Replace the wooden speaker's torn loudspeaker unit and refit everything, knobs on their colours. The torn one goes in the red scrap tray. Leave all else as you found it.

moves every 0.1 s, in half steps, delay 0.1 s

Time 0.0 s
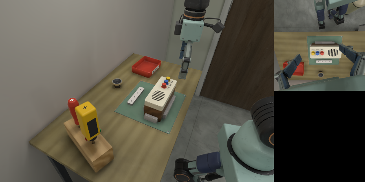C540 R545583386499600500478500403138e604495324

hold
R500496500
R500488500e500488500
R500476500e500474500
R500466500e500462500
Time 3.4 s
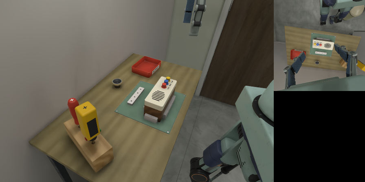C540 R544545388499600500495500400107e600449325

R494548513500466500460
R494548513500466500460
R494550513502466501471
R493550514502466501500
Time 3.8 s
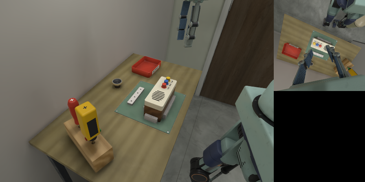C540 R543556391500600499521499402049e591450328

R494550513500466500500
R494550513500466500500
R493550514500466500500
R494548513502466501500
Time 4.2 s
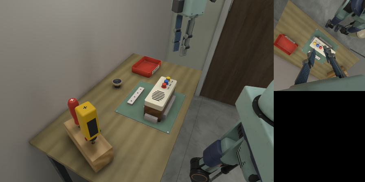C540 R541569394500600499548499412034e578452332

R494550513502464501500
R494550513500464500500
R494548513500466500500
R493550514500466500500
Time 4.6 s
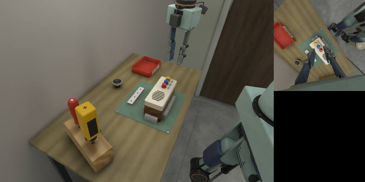C540 R540578397500600500567500426034e571454336

R494548513500466500500
R495548511501468503500
R496538507501474503500
R498524503500482500500
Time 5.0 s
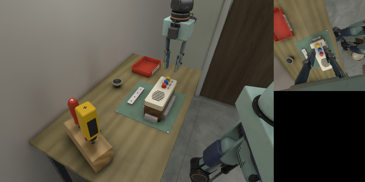C540 R538589400500600500584500445034e564458343

R499510502
R500504500
hold
hold
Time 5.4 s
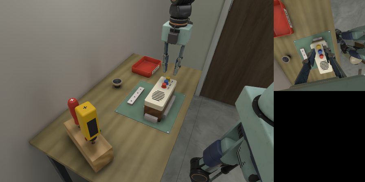C540 R538593401500600500588500452034e562459345

R498518503e484508506
R497536505e473516516
R497544505500498500500
R498538503
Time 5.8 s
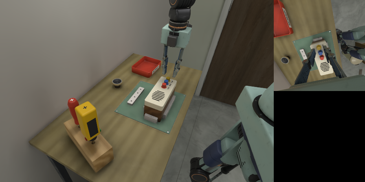C540 R538596401500600500588500452034e559461347

R500522500
hold
hold
R500500500500500500466
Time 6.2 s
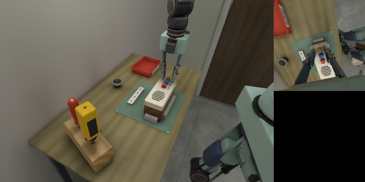C540 R537602401500600500588500453034e556464350

R500500500
hold
hold
hold
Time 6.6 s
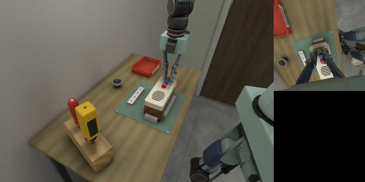C540 R537602401500600500588500453018e556464350

hold
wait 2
R500492500
R500484500
R500480500
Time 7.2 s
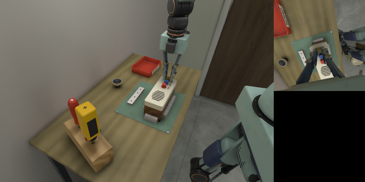C540 R537601401500600500588500453017e557463349

R500484500
R500490500
hold
hold
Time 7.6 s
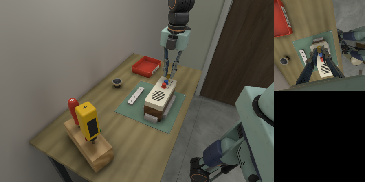C540 R537598401500600500588500453017e559462348

hold
R508492506
R523484513
R547496526
R567518537
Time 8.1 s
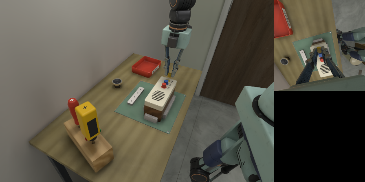C540 R541596403500600500588500453017e561461349

R567546537
R555566529
R537582520e484540564
R523588513502500501500e483546566
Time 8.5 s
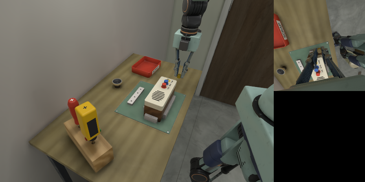C540 R553605410500600499588499453017e562465359

R513580506e492544559
R505564503e505534551
R500542500e507522536
R498524499
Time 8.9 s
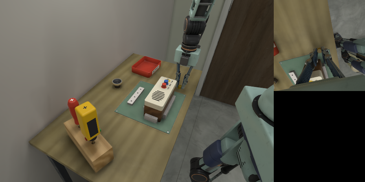C540 R557622412500600500588500453017e560475372

R500512500
R500504500
hold
hold
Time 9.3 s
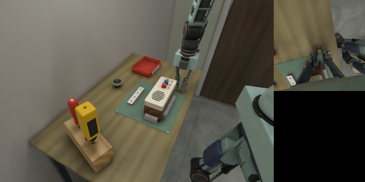C540 R556626412500600500588500453017e560476375

R500502500500500500515
hold
hold
hold
hold
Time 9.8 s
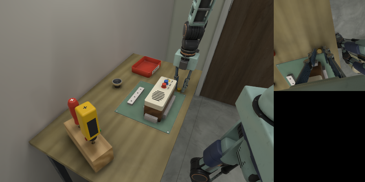C540 R556626412500600500588500453032e560477375

hold
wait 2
R500482500
R500462500500500500503
R497440498
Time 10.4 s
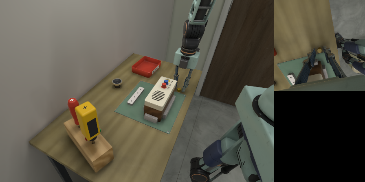C540 R556623412500600500588500453032e560476374

R493426496
R483416489
R474416481
R458428470
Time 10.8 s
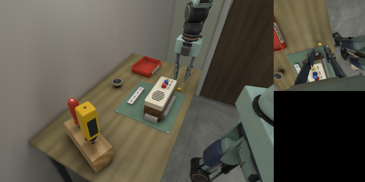C540 R554607410499600500588501453035e563466362

R442444457
R432464450
R430480449
R444494461e479500470
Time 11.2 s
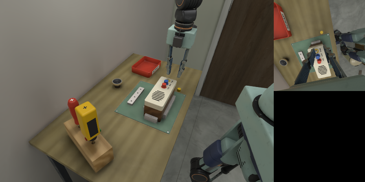C540 R539595399500600500588500453035e563459347

R464502474e481504482
R483504486500500500500e492502494
R495502497
hold
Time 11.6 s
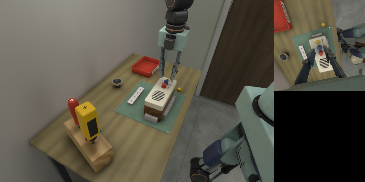C540 R534596396500600500588500453035e561460344

hold
R500512500
R500524500
R500528500
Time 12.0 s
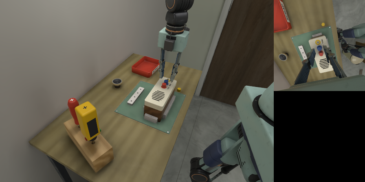C540 R534598396500600500588500453035e560460345

R503524499
R501514498
hold
hold
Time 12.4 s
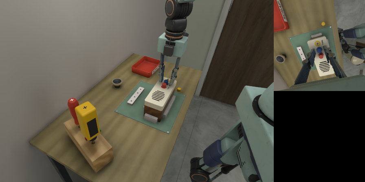C540 R534602395500600500588500453035e558462348

R500500500500500500465
hold
hold
hold
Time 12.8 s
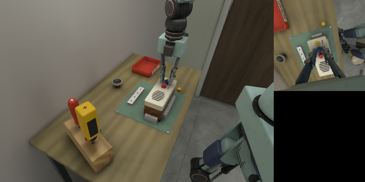C540 R534602395500600500588500453019e558462348

hold
hold
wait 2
R500492500
R499484502
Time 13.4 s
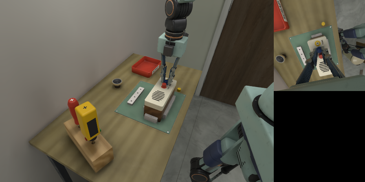C540 R534602395500600500588500453017e558462348

R499482502
R500484500
hold
hold
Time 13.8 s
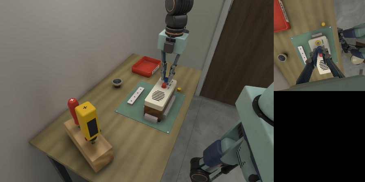C540 R534598396500600500588500453017e560461346

hold
hold
R500490522
R501482546
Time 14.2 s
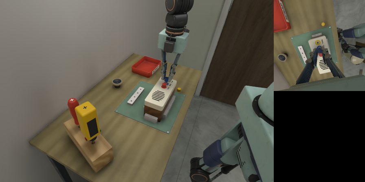C540 R534598396500600500588500453017e560461346

R504486574
R503498593
R503528590
R504560574e466552566
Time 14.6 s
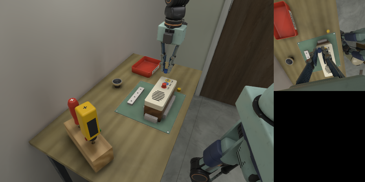C540 R535596413500600500588500453017e557466357

R503586550e465558563
R500598529e470560559
R501592513e477554549
R499576504502500501500e483544537
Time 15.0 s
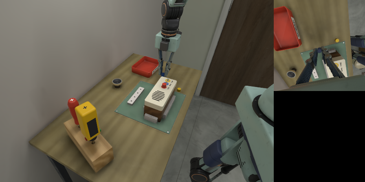C540 R535612422500600499588499453017e551477368

R500554500e490532527
R500534500e493520517
R499516497
hold
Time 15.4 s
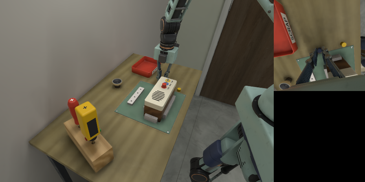C540 R535625423500600500588500453017e548484374

hold
R501502498500500500515
hold
hold
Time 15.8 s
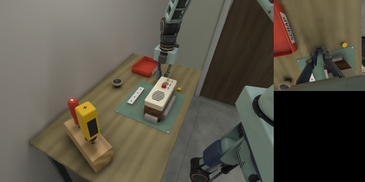C540 R535625423500600500588500453018e548484374

R500500500
hold
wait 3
R500480500
R500456500500500500503
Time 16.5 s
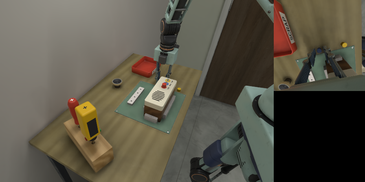C540 R535626423500600500588500453032e548484374

R499430494
R497414486
R497408469
R494412451
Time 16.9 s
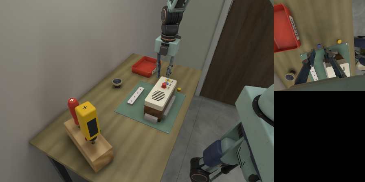C540 R535612422500600501588501453035e552475367

R491428430e522448423
R489448411
R487468403
R488482406
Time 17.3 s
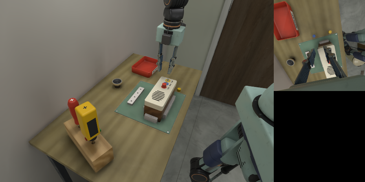C540 R533596407499600501588501453035e558463350

R491502427
R493514452
R497512476
hold
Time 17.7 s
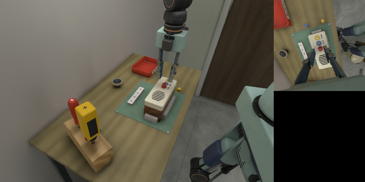C540 R531595391500600501588501453035e561459342

hold
hold
R499514502
R500526500
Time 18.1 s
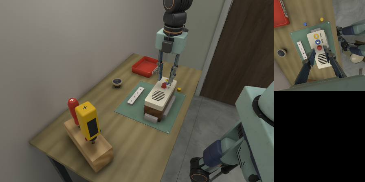C540 R531596390500600500588500453035e561459341

R500528500
R501524498
R501514498
hold
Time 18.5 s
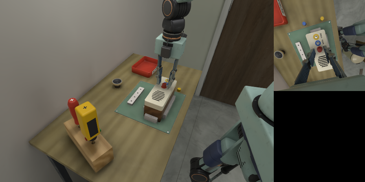C540 R531602390500600500588500453035e558461345

hold
R499500502500500500465
hold
hold
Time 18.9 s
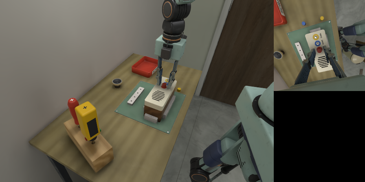C540 R531602390500600500588500453030e558461345

hold
hold
hold
hold
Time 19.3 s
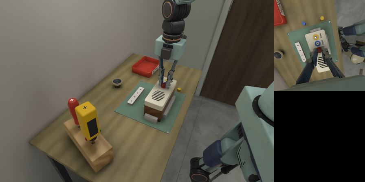C540 R531602390500600500588500453017e558461345

hold
R500492500
R500484500
R500482500
R500486500
R500490500
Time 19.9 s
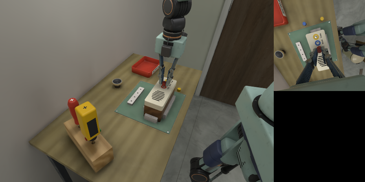C540 R531599390500600500588500453017e559460343

hold
hold
hold
R507494514
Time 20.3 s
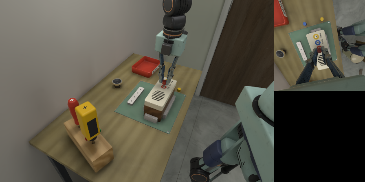C540 R531598390500600500588500453017e560460343

R517486533
R530484556
R540490574e501510532
R544506582
